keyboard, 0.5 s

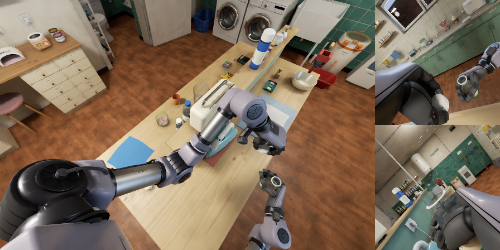R 334 661 151, -39 16 91, 91 -8 41, 0, tips 15 37 121, 21 54 123, 5 44 119, -11 49 120, -31 62 108. L 279 502 198, 12 99 1, -92 11 37, 29, tips 15 -23 124, 22 -66 126, 5 -68 126, -12 -60 122, -31 -61 109. Base. Camera 921, 0 86 51, 100 0 0

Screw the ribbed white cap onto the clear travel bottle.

R> a26 r29 w77 q6 l1 little -1 0 0 L> d39 f23 s5 k1 j6 x15 thumb 1 -5 -2 index 0 2 -1 middle 0 2 0
